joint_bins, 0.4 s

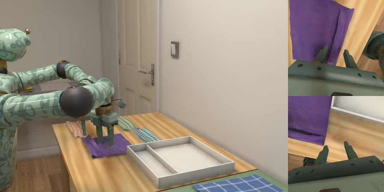R joints 124 48 -103 116 -111 98 11, 499 -196 93, 4 4 -100, 43 -90 -2, 51. L joints 120 15 -101 101 -104 89 -33, 486 -7 72, -2 -10 -100, -100 0 2, 51. Torso joints 168. Base. Camera 189 -1307 521, 39 90 -21, 92 -40 -1

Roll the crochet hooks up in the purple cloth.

131 133 125 135 126 120 78 118 128 128 128 128 128 128 128 118 128 128 128 128
